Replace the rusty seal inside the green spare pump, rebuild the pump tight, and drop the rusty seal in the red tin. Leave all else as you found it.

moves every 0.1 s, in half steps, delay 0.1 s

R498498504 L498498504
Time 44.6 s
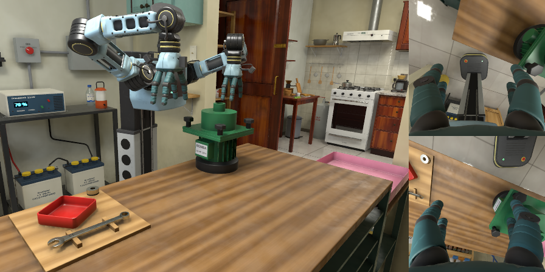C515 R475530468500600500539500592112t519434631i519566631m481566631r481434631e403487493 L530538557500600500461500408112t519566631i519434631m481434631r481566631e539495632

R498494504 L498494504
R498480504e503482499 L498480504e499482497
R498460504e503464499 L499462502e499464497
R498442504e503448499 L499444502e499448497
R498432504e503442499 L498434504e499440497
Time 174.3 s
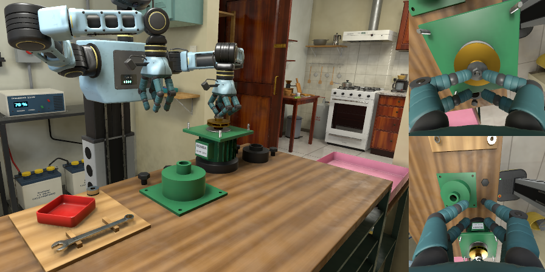C515 R467534451500600500431500572026t519479631i519521631m481521631r481479631e392486434 L517550499500600500446499584013t519515609i519485609m481485609r481515609e529499575

Lt500495500i500505500m500504501r500496501
L498500504
L498500504499498498500t500495500i500505500m500505500r500495500
Lt500501500i500500499m500505500r500495500
Lm500505500r500495500
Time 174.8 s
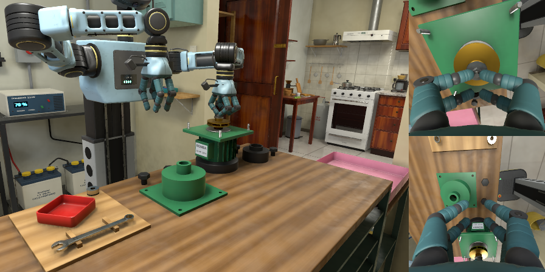C515 R467534451500600500431500572026t519479631i519521631m481521631r481479631e393486434 L517550500500600500446500584006t519511609i519488610m481489609r481511609e529499575

L498500501500498500500i500500499m500505500r500495500
Lt500499500m500501500r500499500
L498500501500498500500t500496498i500505498m500503497r500497497
L498500504500492500500
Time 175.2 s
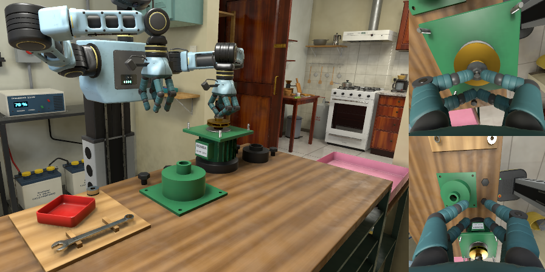C515 R467534451500600500431500572026t519479631i519521631m481521631r481479631e393486434 L517550500500600500445500583008t519512609i519488609m481493609r481507609e529499575

L495500507500460500500e500492503
L489500512500418500500
L483500514500378500500t500498499i500503498m500503498r500497498
L478500514500352500500i500504498
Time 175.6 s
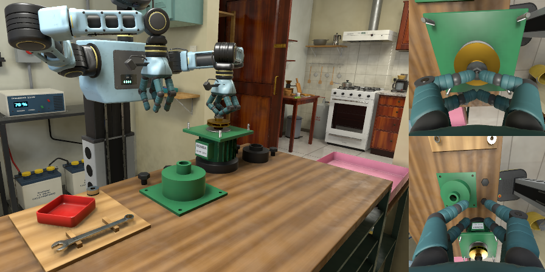C515 R467534451500600500431500572026t519479631i519521631m481521631r481479631e393486434 L517550500500600500427500568003t519510608i519490608m481494608r481506608e529498576

L474500509500340500500t500497499m500504498r500496498
L473500505500334500500i500505497m500505497r500495497
L472500498500334500500t500496498i500506496e497488490
L474502494500334500500i500507496m500506496r500494496e496486485
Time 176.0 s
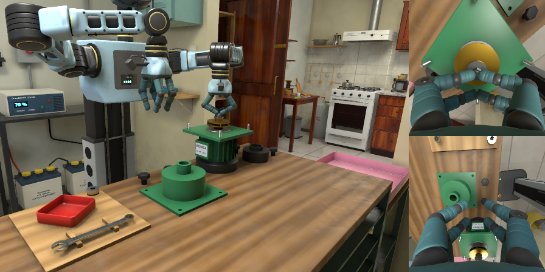C515 R467534451500600500431500572026t519479631i519521631m481521631r481479631e393486434 L513550502500600500400500490003t519510608i519490608m481494608r481506608e529497577

L475502489500334500500t500495497i500508495e494488481
L479502484501334502500m500507495r500493495e493488477
L483502480501334502500i500509494
L488502476500334503500t500494496i500510494m500508494r500492494
